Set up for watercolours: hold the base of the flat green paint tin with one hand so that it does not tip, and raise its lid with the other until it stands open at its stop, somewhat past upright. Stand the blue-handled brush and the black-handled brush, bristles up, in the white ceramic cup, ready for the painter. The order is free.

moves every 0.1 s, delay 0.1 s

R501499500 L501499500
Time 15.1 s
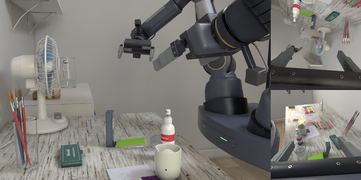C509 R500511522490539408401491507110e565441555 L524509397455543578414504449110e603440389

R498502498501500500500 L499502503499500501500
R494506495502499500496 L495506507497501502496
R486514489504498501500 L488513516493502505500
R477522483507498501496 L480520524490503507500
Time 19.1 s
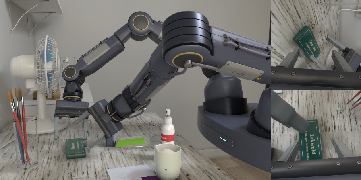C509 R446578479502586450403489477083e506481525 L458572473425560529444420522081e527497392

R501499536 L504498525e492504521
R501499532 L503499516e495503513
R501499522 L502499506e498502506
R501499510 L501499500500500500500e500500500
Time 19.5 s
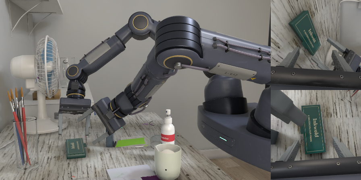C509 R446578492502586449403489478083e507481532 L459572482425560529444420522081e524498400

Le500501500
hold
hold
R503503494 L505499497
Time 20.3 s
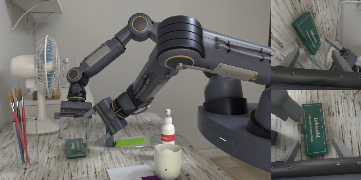C509 R447582490502586450403489477083e506482532 L461572480425560529444420522081e524498398

R502509496
hold
hold
R501499500
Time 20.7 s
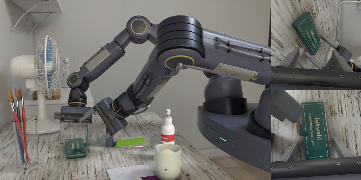C509 R447586488502586449403489477083e505484531 L461572480425560529444420522081e525498398

R501499500500500500460
R501500500500500500460
R501500500500500500460
hold
R501498499500500500460
R501499499500500500460
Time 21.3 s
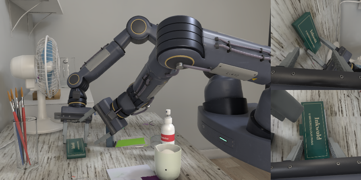C509 R447586488502586449403489477061e505485531 L461572480425560529444420522081e525498398

R501499499500500500490
R501499500500500500490
R502499499500500500490
R503499496
R505499492 L501500500
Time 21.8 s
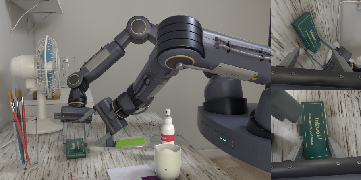C509 R447586488502586449403490478060e505485531 L461572480425560529444420522081e525498398

R507499487 L500501499
R507499486 L499504499
R506499489 L497507499
R504499493 L496510499
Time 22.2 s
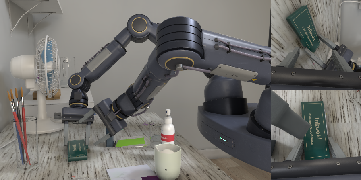C509 R450586484502586449403490478060e505483529 L460573480425560529444420522081e524499398

L496510499
L497509499
L498505499
L498503499
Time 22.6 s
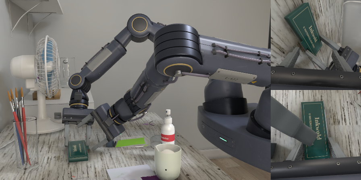C509 R450586482503586449403490477060e505483528 L458577480425560529444420522081e523502399

R501501500 L498501499
L497500498
L494499498
L494497498
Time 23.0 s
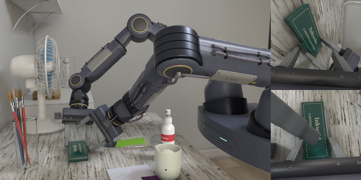C509 R450586482503586449403490477060e505483528 L457578480425560529444420522081e523503399

L497494499
L499491498
L499488498
L498486495500500501497
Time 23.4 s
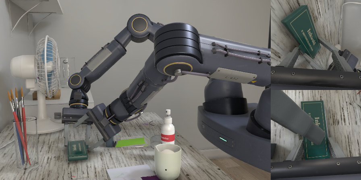C509 R450585482503586449403490478060e505483528 L456576479426560529444420522082e523502399

L496484491
L495485485
L495487483
R502500500 L495489484
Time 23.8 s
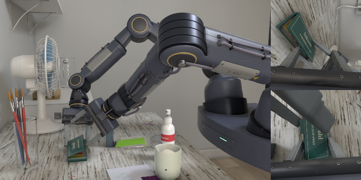C509 R450586482502586449403490478061e505483528 L454571475425560529444420521079e525497397

R502499500 L494487485
L493488489
L492489492e503493498
L493493496e501497500
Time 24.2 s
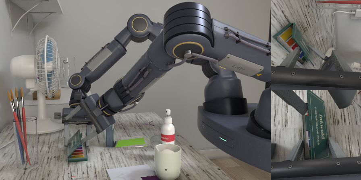C509 R450586482502586449403490478062e505483528 L451567470425560529444420522079e528492394

L497496498e500499500
Le499500502
L501499500
hold
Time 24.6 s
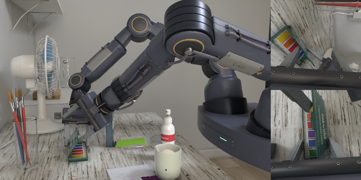C509 R450586482503586449403490478063e505483528 L450565469425560529444420522079e528491394

hold
R501499500500500500540
R501499500500500500540
R501499500500500500540
R501499500500500500540
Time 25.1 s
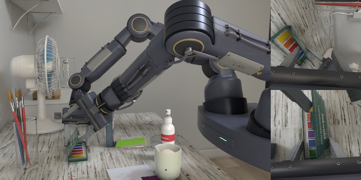C509 R450586482503586449403490478069e505483528 L450565469425560529444420522079e528491394

R501499500500500501532
hold
hold
hold
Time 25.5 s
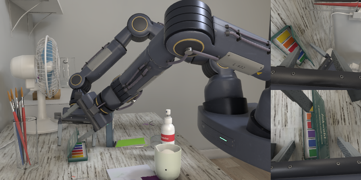C509 R450586482502586449403489478108e505483528 L450565469425560529444420522079e528491394

R500498500
R499496501
R495493503500501500500
R492491505500503499500
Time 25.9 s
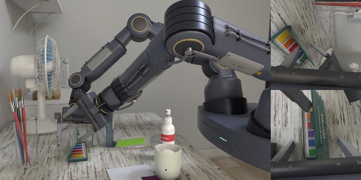C509 R450585483502586449403489478108e505482528 L450565469425560529444420522079e528491394

R490491505500506498500
R490494505500511496500
R490497504500515495500
R490499505500517495500
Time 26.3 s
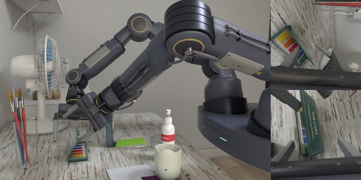C509 R445582485500586449401493489108e505482528 L450565469425560529444420522079e528491394

R492501504501515496500
R494502503501511496500
R497504501500506498500
R499504501500503499500
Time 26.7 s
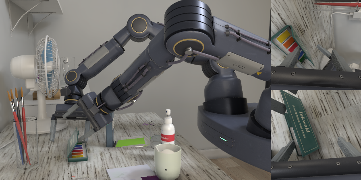C509 R442583486496587450400500508108e505483527 L450565469425560529444420522079e528491394

R501503501 L499498499
L494496498
L488494496
R501501500 L483493495
